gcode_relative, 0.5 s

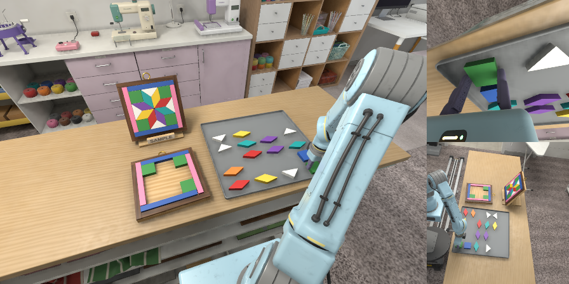R 375 -343 887, 0 1 -100, 10 99 1, 48. Base. Head -17 45. Camera 18 161 1507, 68 -21 -71, -29 -96 0

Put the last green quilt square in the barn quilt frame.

G91 G1 X1.7 Y18.9 Z49.6 A-0.5 B0.1 C-2.5 S38.4
